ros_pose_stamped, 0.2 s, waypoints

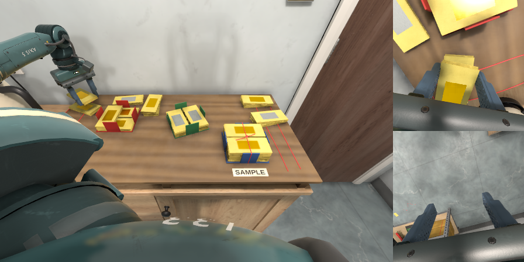R 252 -399 1039, 1 0 -100, 87 50 1, 76. L 294 692 926, 0 -1 -100, -100 -4 0, 56. Base. Head 35 45. Camera 96 47 1279, 58 40 -71, 57 -82 0
right_pose: {position: {x: 0.2517, y: -0.3990, z: 1.0393}, orientation: {x: 0.500, y: 0.866, z: 0.003, w: 0.005}}
right_gripper: {position: 0.0760}
left_pose: {position: {x: 0.2940, y: 0.6915, z: 0.9257}, orientation: {x: 0.719, y: -0.694, z: 0.004, w: 0.004}}
left_gripper: {position: 0.0555}
base: {forward: 0.0000, left: 0.0000, turn_left: 0.000}
head: {pan: 0.610, tilt: 0.785}

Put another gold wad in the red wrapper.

right_pose: {position: {x: 0.2521, y: -0.3991, z: 1.0393}, orientation: {x: 0.494, y: 0.870, z: 0.003, w: 0.003}}
left_pose: {position: {x: 0.2964, y: 0.6102, z: 0.9575}, orientation: {x: 0.549, y: -0.835, z: 0.015, w: 0.030}}
left_gripper: {position: 0.0525}
base: {forward: -0.0004, left: -0.0002, turn_left: 0.000}
